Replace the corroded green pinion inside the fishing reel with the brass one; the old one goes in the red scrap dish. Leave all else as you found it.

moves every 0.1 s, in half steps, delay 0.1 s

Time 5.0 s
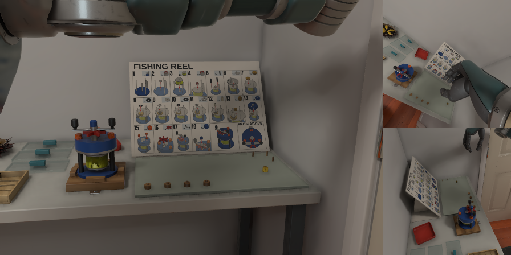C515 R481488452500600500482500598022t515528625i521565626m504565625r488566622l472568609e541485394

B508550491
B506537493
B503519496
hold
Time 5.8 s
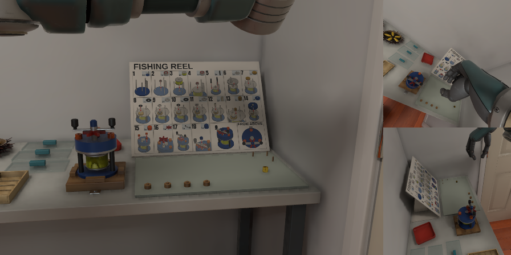C515 R467488451500600500485500599022t515528625i521565626m504565625r488566622l472568609e527486390

hold
hold
hold
hold
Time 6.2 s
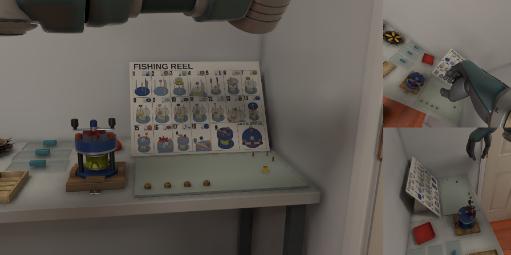C515 R465488451500600500485500599022t515528625i521565626m504565625r488566622l472568609e527486390

hold
hold
R493504501
R487516510500502500500
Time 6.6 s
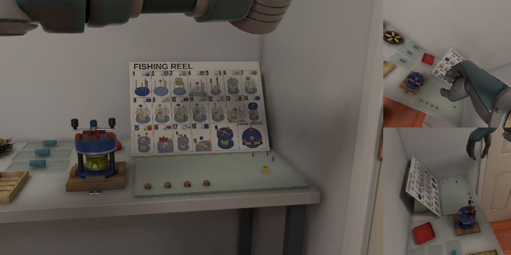C515 R465488451500600500485500599022t515528625i521565626m504565625r488566622l472568609e527486390

R479534520500504500500e497500503
R471552529500504500500e499500502
R462568534502504501500e495502507
R457584537502504501500e493506512
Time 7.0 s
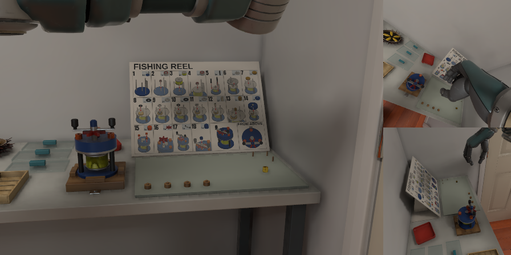C515 R461496456500600500487500599022t515528625i521565626m504565625r488566622l472568609e526486392

R452594533503504499500
R454602524
R455604516500498500500
R460598508
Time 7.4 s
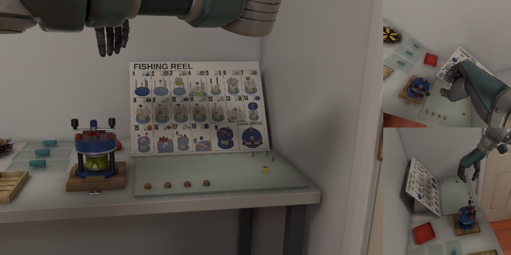C515 R452516463501600500489500599022t515528625i521565626m504565625r488566622l472568609e523490397

R466588499500496500500
R473572493502496501500e502484501
R480554492500496500500
R488530493
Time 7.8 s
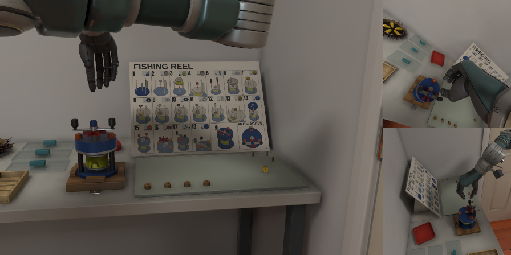C515 R446533463500600500486500599022t515528625i521565626m504565625r488566622l472568609e522490399

R491516494499498502500
R497504497
Re501468496
hold
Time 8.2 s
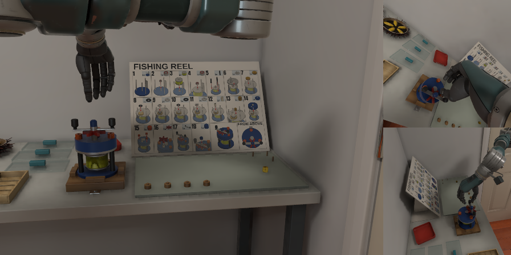C515 R445536463500600500485500599022t515528625i521565626m504565625r488566622l472568609e522491399

hold
R500510489500504494500
R502526479502510490500
R503538471501514487500
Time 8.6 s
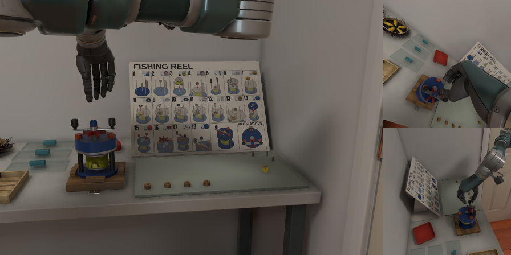C515 R445538462502600500487500599022t515528625i521565626m504565625r488566622l472568609e521492400

R504540469503516488500
R501528477501512492500
hold
hold
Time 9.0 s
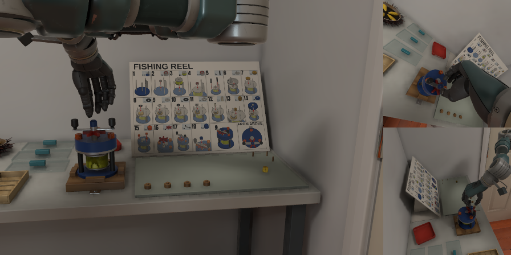C515 R446544457508600501496500600022t515528625i521565626m504565625r488566622l472568609e520494401

hold
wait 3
R499514497501500498500
R499528497
R499534497
